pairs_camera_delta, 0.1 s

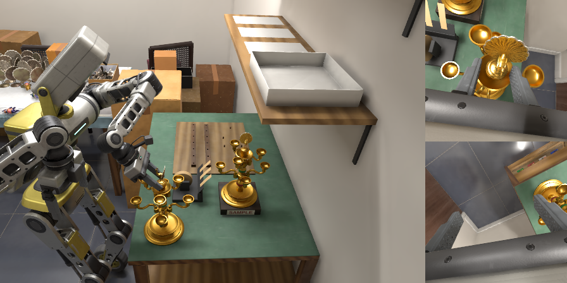R -370 148 824, -5 81 58, 21 -56 80, 110. L -176 130 1042, 63 63 47, 1 59 -81, 44. Base. Camera 966, 5 -81 -58

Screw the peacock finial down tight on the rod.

R: position x=+0 y=+0 z=+0 | L: position x=-18 y=-17 z=-13 rotation rx=+0.2 ry=+2.2 rz=+2.9 | base forward=+0 left=+0 turn_left=+0.0
